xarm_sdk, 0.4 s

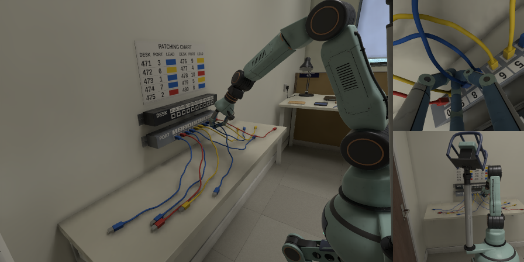R 541 -55 116, 56 11 -82, 76 33 56, 0, tips 0 -12 148, 5 -1 142, -6 -2 145. Base. Camera 42 728 413, 57 -75 -33, -80 -59 -6
arm.set_servo_cartesian([541.4, -55.2, 115.9, 145.7, 5.7, 109.7])
arm.set_gripper_position(0)
arm.move_thumb(0.0, -12.3, 148.2)
arm.move_index(5.0, -1.0, 142.0)
arm.move_middle(-6.0, -2.4, 145.4)
base.move(0.0, 0.0, 0.0)

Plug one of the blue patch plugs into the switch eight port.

arm.set_servo_cartesian([549.0, -54.7, 116.8, 145.8, 6.2, 110.2])
arm.move_thumb(0.0, -8.4, 146.3)
arm.move_index(-1.8, -1.2, 138.7)
arm.move_middle(-5.2, 4.7, 146.8)
base.move(0.1, 0.0, 0.0)
